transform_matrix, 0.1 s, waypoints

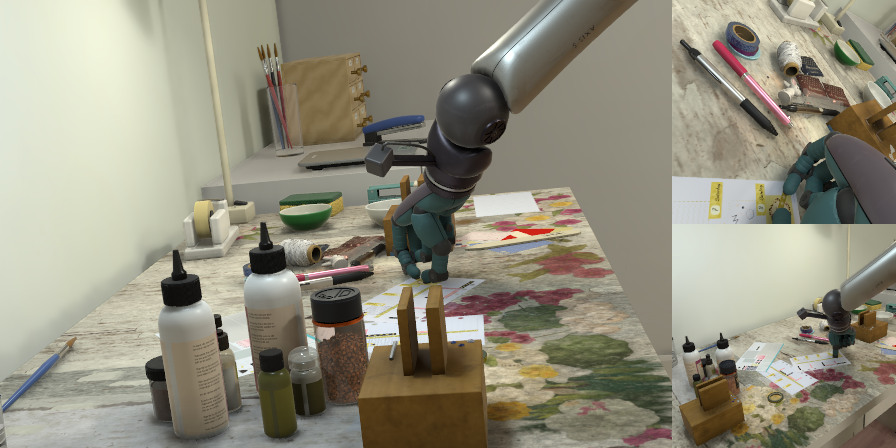R 368 602 -5, 0 0 -100, 91 41 0, 5, tips 17 32 106, 18 61 107, 7 44 69, -10 41 62, -22 40 56. Camera -756 688 300, 98 1 -19, -1 -99 -12
matrix: -0.413 0.911 0.003 0.368 0.911 0.413 0.002 0.602 0.000 0.003 -1.000 -0.005; gripper: 0.005; thumb: 0.017 0.032 0.106; index: 0.018 0.061 0.107; middle: 0.007 0.044 0.069; ring: -0.010 0.041 0.062; little: -0.022 0.040 0.056

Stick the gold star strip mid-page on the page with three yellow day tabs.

matrix: -0.411 0.912 0.004 0.370 0.912 0.411 0.002 0.602 0.000 0.005 -1.000 -0.004; gripper: 0.006; thumb: 0.017 0.032 0.107; index: 0.017 0.063 0.108; middle: 0.007 0.044 0.074; ring: -0.010 0.041 0.064; little: -0.022 0.040 0.058
